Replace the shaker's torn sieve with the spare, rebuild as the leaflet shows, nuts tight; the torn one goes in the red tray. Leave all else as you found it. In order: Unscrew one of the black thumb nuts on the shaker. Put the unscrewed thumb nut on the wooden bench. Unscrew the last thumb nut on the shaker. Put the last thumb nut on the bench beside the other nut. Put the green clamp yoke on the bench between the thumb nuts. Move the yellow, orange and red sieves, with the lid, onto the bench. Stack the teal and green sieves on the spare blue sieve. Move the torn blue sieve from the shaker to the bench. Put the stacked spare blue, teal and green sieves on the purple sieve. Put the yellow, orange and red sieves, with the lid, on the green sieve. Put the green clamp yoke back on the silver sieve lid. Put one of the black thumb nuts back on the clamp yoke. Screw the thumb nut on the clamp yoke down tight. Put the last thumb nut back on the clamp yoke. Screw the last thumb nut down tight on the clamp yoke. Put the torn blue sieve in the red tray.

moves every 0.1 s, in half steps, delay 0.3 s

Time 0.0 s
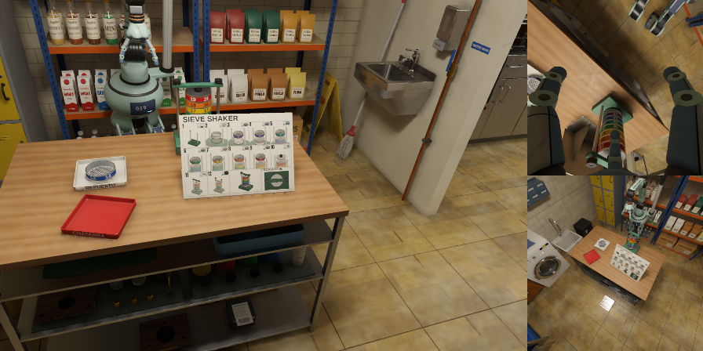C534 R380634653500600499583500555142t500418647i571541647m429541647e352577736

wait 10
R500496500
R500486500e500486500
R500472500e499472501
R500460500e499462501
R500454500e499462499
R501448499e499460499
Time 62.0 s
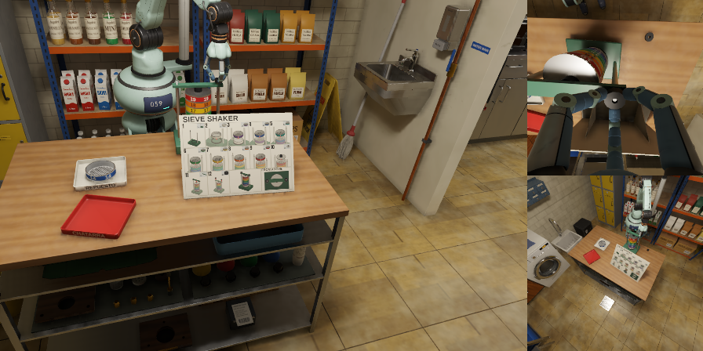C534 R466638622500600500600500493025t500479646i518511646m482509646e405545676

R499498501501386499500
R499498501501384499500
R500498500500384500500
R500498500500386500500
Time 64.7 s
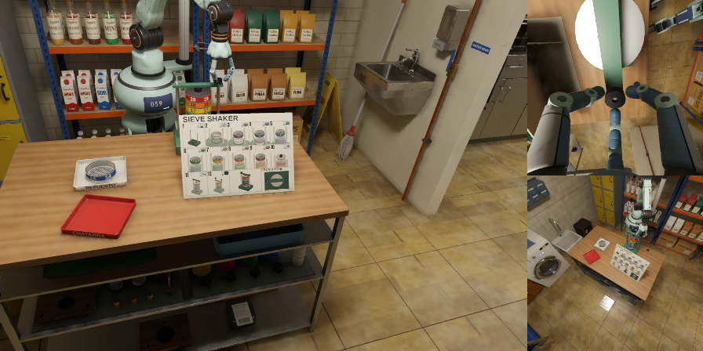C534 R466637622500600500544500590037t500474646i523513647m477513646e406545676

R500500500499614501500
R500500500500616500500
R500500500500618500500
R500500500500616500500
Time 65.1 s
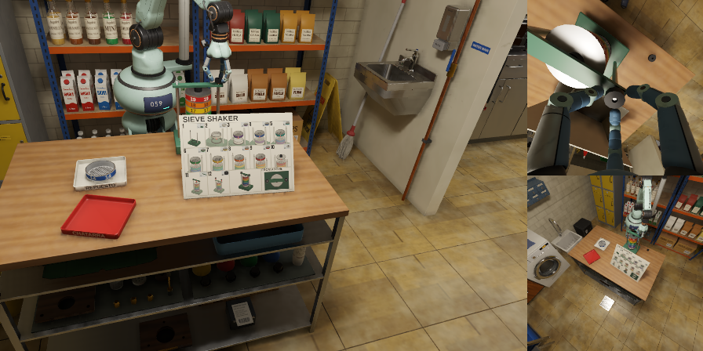C534 R466637622500600500597500522038t500473647i524514646m477513646e406545676

R500500500500616500500
R500500500500616500500
R500500500500616500500
R500500500499616501500
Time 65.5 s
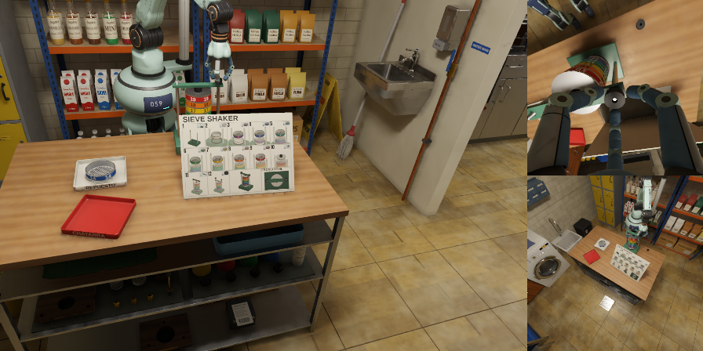C534 R466637622500600500579500439039t500473647i524514646m476513646e406545676

R500500500499618501500
R500500500500616500500
R500500500500616500500
R500500500499616501500
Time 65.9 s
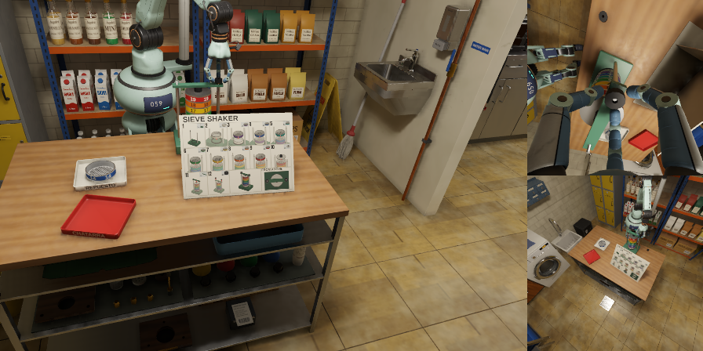C534 R466637622500600500503500400039t500473647i524514646m476513646e406545676

R500500500499616501500
R500500500500616500500
R500500500500616500500
R500500500499614501500
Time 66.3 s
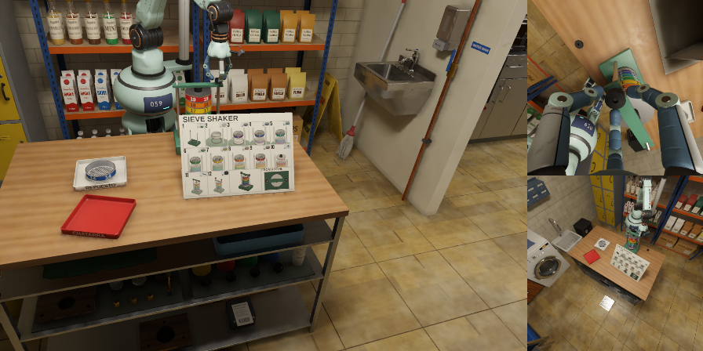C534 R466637622500600500424500435039t500473647i524514646m476513646e406545676

R500500500499608501500
R500500500499566501500
R500500500500522500500
hold
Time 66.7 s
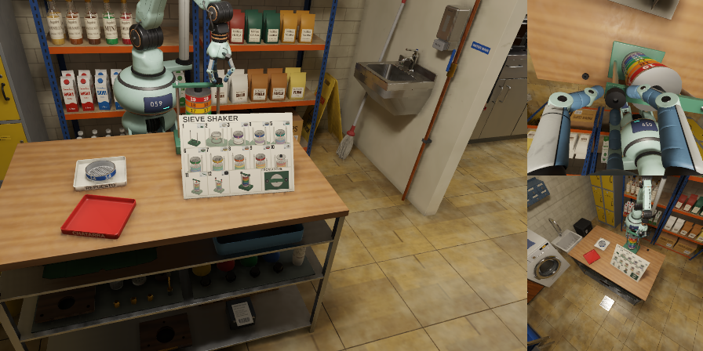C534 R466637622500600500402500518039t500473647i524514646m476513646e406545676

hold
hold
hold
hold
